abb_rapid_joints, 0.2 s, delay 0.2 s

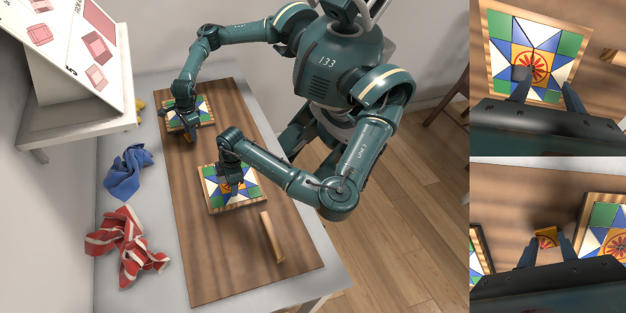R joints 76 38 -85 92 -101 86 46, 490 -171 53, 0 1 -100, 15 -99 -1, 40. L joints 76 35 -84 102 78 -90 57, 451 123 75, 1 -1 -100, 15 99 0, 59. Torso joints 330. Base. Camera 652 602 842, -26 -58 -77, -91 42 -1
T_ROB_R: MoveAbsJ [75.9,37.8,-85.5,92.4,-101.1,86.0,45.7], vmax, fine, tool0;
T_ROB_R: g_MoveTo 39.8;
T_ROB_L: MoveAbsJ [76.0,35.0,-83.6,101.5,78.1,-90.1,57.4], vmax, fine, tool0;
T_ROB_L: g_MoveTo 59.1;
Set_torso [330.5];
Set_base [0.0,0.0,0.0];

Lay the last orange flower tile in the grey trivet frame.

T_ROB_R: MoveAbsJ [77.5,26.0,-86.5,90.9,-101.2,87.9,62.1], vmax, fine, tool0;
T_ROB_R: g_MoveTo 29.9;
T_ROB_L: MoveAbsJ [78.8,52.7,-81.9,116.2,83.6,-92.0,52.2], vmax, fine, tool0;
T_ROB_L: g_MoveTo 69.8;
Set_base [-0.1,-0.1,0.0];
